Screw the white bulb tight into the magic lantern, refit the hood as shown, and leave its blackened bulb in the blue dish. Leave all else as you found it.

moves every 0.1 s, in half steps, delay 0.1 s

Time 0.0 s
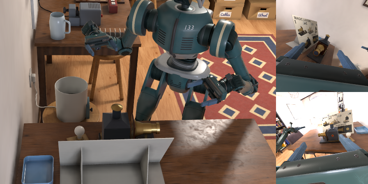C534 R482765715545507411411504455110e503804804 L581770643410506456456481588110e665804722

hold
B502499504
B506498516
B513496532
B519494546
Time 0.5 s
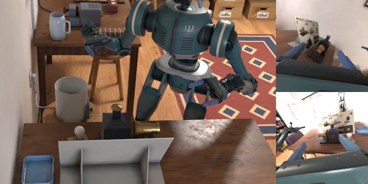C534 R482765708549507413413504451110e499804798 L585770641413506452451481585110e664804725

B523492557
B526492565
B528492570
B529492570
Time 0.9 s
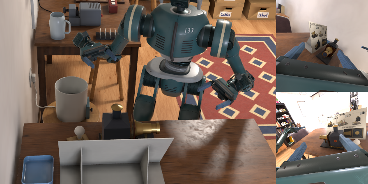C534 R485765682565507424424504435110e485804774 L599770636423506436436481575110e661804733

B527492566
B524492559
B519494547
B514496535
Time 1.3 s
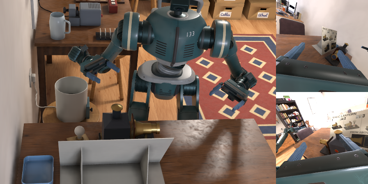C534 R492765658577507437437504423110e475804748 L612770633436506423424481562110e656804740

B507498519
hold
hold
hold
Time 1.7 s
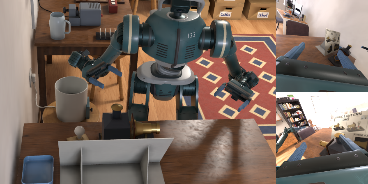C534 R494765654579507440439504421110e474804743 L615770633439506421422481559110e655804741

hold
hold
R492504492505504503460 L489504488505504497465
R481510480510508508500 L475508475510508491500
R467516469516512515500 L460514465513512486500
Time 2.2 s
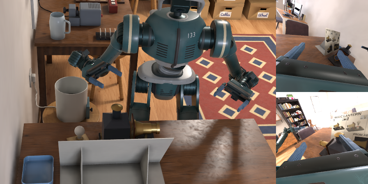C534 R493766653578510438438505422105e472803743 L613770632437509423423481561101e658804736

R460520463519514518500 L445516460516516482500
R452524458521518519500 L431518462519518477500e524492383
R450526455524520521500 L419518467521520476500e508492374
R449524453522522521500 L408514480518520475500e492490376
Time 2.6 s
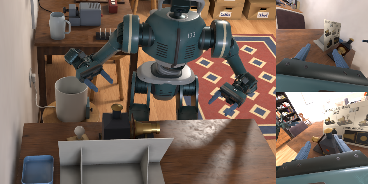C534 R484771644568530433428507431070e459797740 L600774623431528433428484568075e663802712

R446526450517524520500 L401512490516520473500e474488379
R446526450516526521500 L393508502515520476500e457488385
R444526450514528521500 L391506511513518476500e443488395
R446524450511530520500 L392504515509516479500e431488406
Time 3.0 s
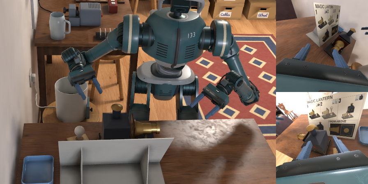C534 R472776633549549428416503445070e450789735 L577776622429548448437489577075e655800687

R446526448509532520500 L392504513506516482500e423488416
R446524450509532520500 L392504513505514486500e419490432
R447522453509532518500 L389502511501512489500e416488445
R450522457509532518500 L391502509499508494500e417490459
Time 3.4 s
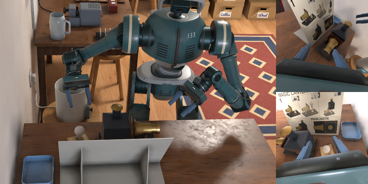C534 R460782622523560423406493466070e443783729 L553777625431559458444494583075e637797671

R453520460509532518500 L392504506497506497500e418492469
R456520464511530518500 L394504504496506501500e420494479
R457520468513530517500 L394502504495504503500e423494488
R459518469513532517500e478468454 L400504503495502505500
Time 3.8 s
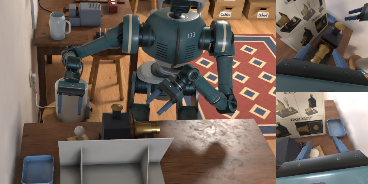C534 R450787613497567426403481487070e437776721 L529778626431560460448498585075e619795666

R462516472512532516500 L410504502495502505500
R465514476510528514500 L433502503495500505500
R468512479510526514500 L455500501497500503500
R475510484507520511500 L477500500
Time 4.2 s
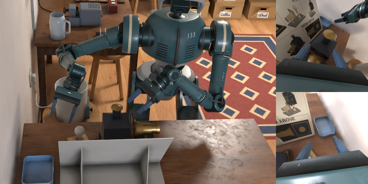C534 R442790607473571435405470507070e433769710 L512778627429557458449500586075e608794665

R483506490504512507500
R493504496503506503500
hold
hold
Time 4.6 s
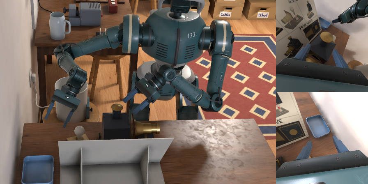C534 R439792605464572440407465514070e433768707 L510778627429556458449500586075e608794665

hold
hold
L483500498500500502485e498490490
L466502494e494476477
L453510487e492464469
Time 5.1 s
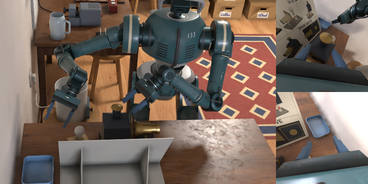C534 R439792605464572440407465514070e433768707 L506778627428556458449499586062e607791663

L452518481e492460469
L460522479e492466475
L467524482e489480488
L474520486e488488495
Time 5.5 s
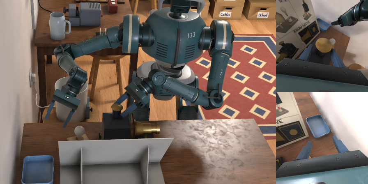C534 R439792605464572440407465514070e433768707 L497783623429556458449500586060e605784658

L481514488e492490494
L492508492e497494495
Le500498498
L500500500
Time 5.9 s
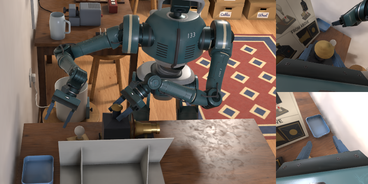C534 R439792605464572440407465514070e433768707 L495785621428556458449500586060e604783657

hold
L500500500500500500460
L500500500500500500460
L500500500500500500460
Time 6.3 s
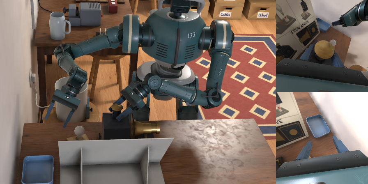C534 R439792605464572440407465514070e433768707 L495785621428556458450500586047e604783657

L500500500500500500460
L500500500500500500462
hold
R500500500497506495500 L500498502
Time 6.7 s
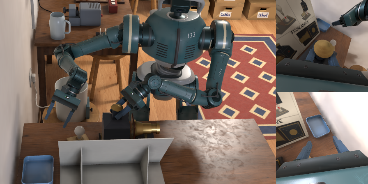C534 R439792605464572440407465514070e433768707 L495785621428556458449500586036e604783657

R500500500483532473500 L500484500
R500500500469560450500 L500466500e501472481
R500502502464574437500 L498440500e500452469
R501500504465570441500 L500426500e495450472
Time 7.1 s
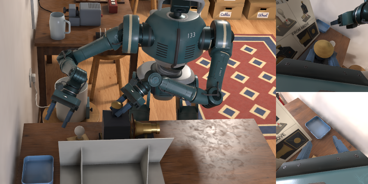C534 R439792605465572440415501552070e439779705 L495779621429556458449500586036e604777654

R503494514475544459500 L499408502e494434468
R508482523488514476500 L500398502e496420466
R514472538492500477500 L500394500
R522464546491498471500 L503396495499498502500e493426479
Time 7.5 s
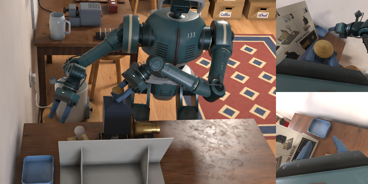C534 R440788610472573437430529565070e444786708 L495758621429557458449500586036e602762647

R533462547494500468500 L515402480499494502500e507424480
R544462545499502465500 L531410459499488502500e512428483
R552470534506506466500e499498488 L547424447500484500500e517448487
R558476525510508467500e481472488 L558438444500484500500
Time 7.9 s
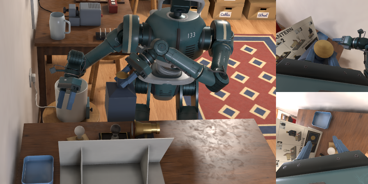C534 R449780620489577437442547567070e446788709 L501739613432556452442500582036e604747644

R562480517515510469500e464450488 L575458452498484500500
R566486510519510470500e457436484 L590478463498484500500
R569492505520510472500e456426482 L599498477500484500500
R571500505523512476500e460420479 L601512485500486500500
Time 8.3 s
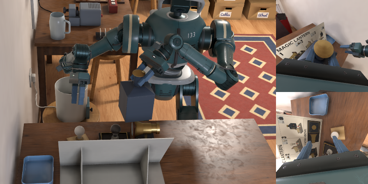C534 R463777623502585448458548577070e437775706 L519734605438556444433500574036e616746642

R573508504526514479500e474430463 L598522490500488500500
R573516502529516483500e489450449 L597532492500488500500
R572528500530518486500e508476434 L594546497500486500500
R570536499532518494500e522498424 L586556499500486498500
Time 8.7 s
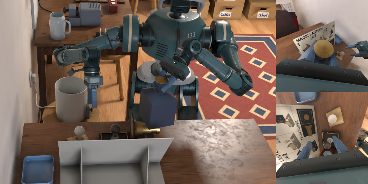C534 R479781624508594467475534590070e434764695 L541741603444555438426500567036e634754645

R567542497533516500500e533508418 L577564501500488498500
R561546497532514504500e538510422 L571572505500488500500
R555546497528512505500e537506433 L570574507502488500500
R547540497524512506500e531498445 L564572507502490500500
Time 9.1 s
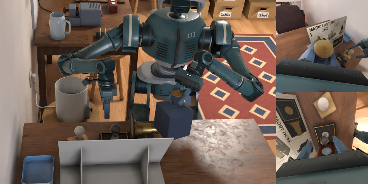C534 R492791623503599489485511598070e442766678 L557756604450556434420500560036e649765652

R537530499520508505500e528498456 L542566504500492500500
R525520500513506503500e520498472 L521558503
R510510500506502500500 L507542502500498498500
R502504500 L502528501
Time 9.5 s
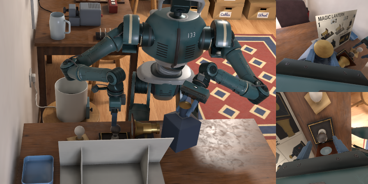C534 R498796623500600500490500599070e447766672 L563768604453556432418500557036e655772659

R500502500500500500500 L500514500
R500500500
hold
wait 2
R508512498500500500489e498494499 L500498502
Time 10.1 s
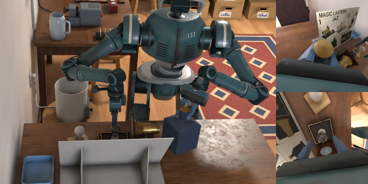C534 R498796623500600500490500599070e447766672 L563770604453556432418500557036e655773660

R514528499e497490497
R512542497e492488502
R506550499e493494506
R502546500
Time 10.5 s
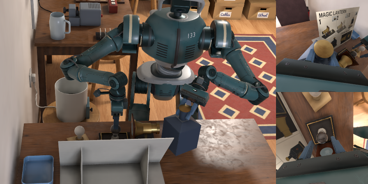C534 R500803623500600500490500599059e446764672 L564770604453556432418500557036e655773660

R502540500 L500498500
R500532500
R500524500
hold
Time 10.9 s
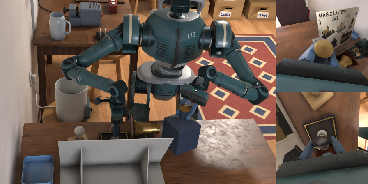C534 R500811623500600500490500599059e446766673 L564770604453556432418500557036e655773660

R500504500
hold
hold
R500498500500498500481
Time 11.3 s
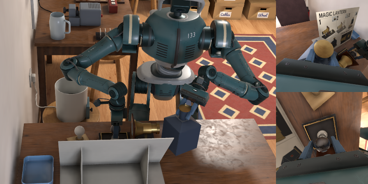C534 R500812623500600500490500599059e446766673 L564770604453556432418500557036e655773660

R500498500500496500500
R500500500500492500500
R500500502500482500500
R500500500500446500500
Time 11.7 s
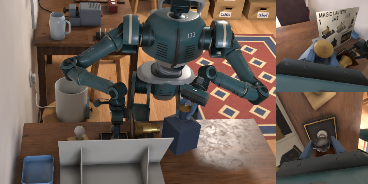C534 R500812623500600500482500598059e446766673 L563770604453556432418500557036e655773660

R500500500500410500500
R500498500500396500500
R500498500498392500500
R500498500498388500500
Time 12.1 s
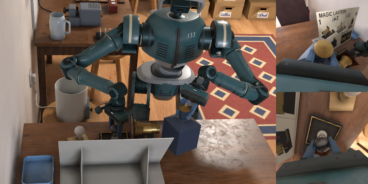C534 R500812623500600500421500561043e445764673 L563770604453556432418500557036e655773660

R500498500500388500500
R500498500500390500500
R500498500500390500500
R500498500500390502500
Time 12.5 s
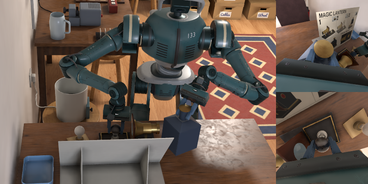C534 R501812623500600500402501481043e445762672 L564770604453556432418500557036e655773660

R500498500500390502500
R498498500500390500500
R498496500498390500500
R498496499499390502500
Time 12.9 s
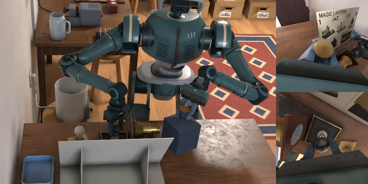C534 R501812623501600500448501415043e444760672 L564770604453556432418500557036e655773660

R498496499500390502500
R498496499498390500500
R498496499498390500500
R498496499499390502500
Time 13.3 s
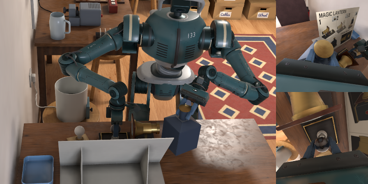C534 R501812623500600501529500404043e444759672 L564770604453556432418500557036e655773660

R497496497499392502500e497484497
R497496497500390500500
R499496496500390500500
R499496496499390502500
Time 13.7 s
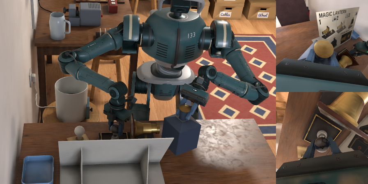C534 R501812623500600501590500456043e443756671 L564770604453556432418500557036e655773660

R499496496499398502500
R499496496500438500500
R499496496500478500500
hold
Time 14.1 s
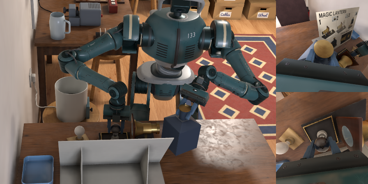C534 R501812623500600501600500504043e443756671 L564770604453556432418500557036e655773660

hold
R499498496498508500511
R499498496498520500500
R500498498500552500500
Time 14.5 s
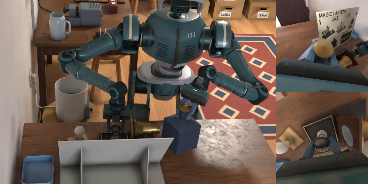C534 R500812623500600500600500498054e443756671 L564770604453556432418500557036e655773660

R500500500500584500500
R500500502500600500500
R500500502500604500500
R500500500500604500500
